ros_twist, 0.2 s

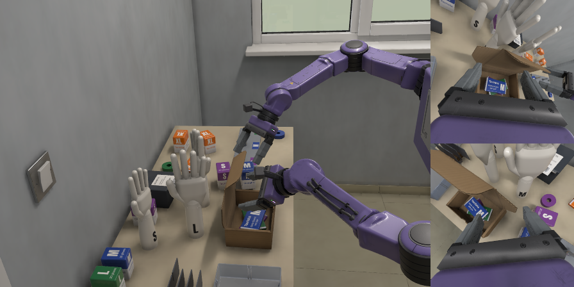R 637 -138 181, 46 45 -76, 71 -71 1, 86. L 611 101 201, 73 -44 -53, -17 -86 48, 85. Base. Camera 507 1106 896, 16 -87 -47, -99 -15 -6

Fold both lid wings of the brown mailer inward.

right_twist: {linear: {x: 0.000, y: 0.004, z: -0.001}, angular: {x: 0.00, y: 0.00, z: 0.05}}
right_gripper: {position: 0.086}
left_twist: {linear: {x: 0.026, y: 0.039, z: -0.010}, angular: {x: 0.46, y: 0.04, z: -0.57}}
left_gripper: {position: 0.085}
cmd_vel: {linear: {x: 0.000, y: 0.000}, angular: {z: 0.00}}
